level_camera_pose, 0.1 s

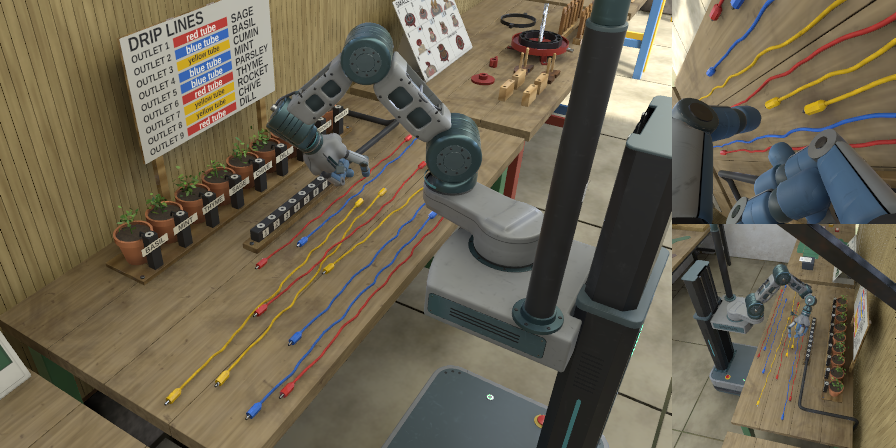R 27 821 1369, 54 75 38, -83 41 37, 18, tips 0 -41 158, -18 0 124, 0 -5 145, 22 0 95. Base. Camera 916, -1 58 82, 100 1 0
R507705592554575538417541537018t500500500i500500500m500500500r500500500 B500500500

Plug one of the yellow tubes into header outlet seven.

R506713591554575538417541539015i494500490m500498498r501500503
